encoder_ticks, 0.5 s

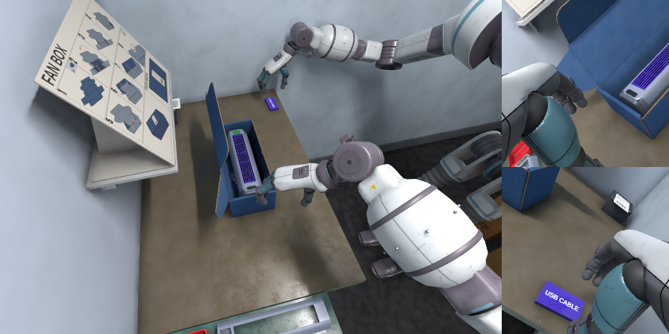R joints 19 50 18 104 58 -71 -9, 609 -583 91, 1 0 -100, 99 14 1, 67, tips 21 14 153, 30 101 154, 6 102 154. L joints 88 47 -69 118 42 -73 54, 712 97 211, 9 -2 -100, -96 26 -9, 92, tips 21 -2 153, 30 -114 154, 6 -115 155. Torso joints 475. Base. Camera 840 462 846, -6 -61 -79, -99 13 -3
2259,2615,2258,3228,2706,1242,1940,67,21,14,153,30,101,154,6,102,154,3047,2585,1261,3395,2523,1215,2665,92,21,-2,153,30,-114,154,6,-115,155,475,0,0,2048

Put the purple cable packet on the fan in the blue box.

2260,2571,2213,3198,2664,1295,1918,67,21,14,153,30,101,154,6,102,154,3049,2585,1262,3395,2524,1214,2665,92,21,-1,154,30,-115,154,6,-114,154,474,0,0,2048
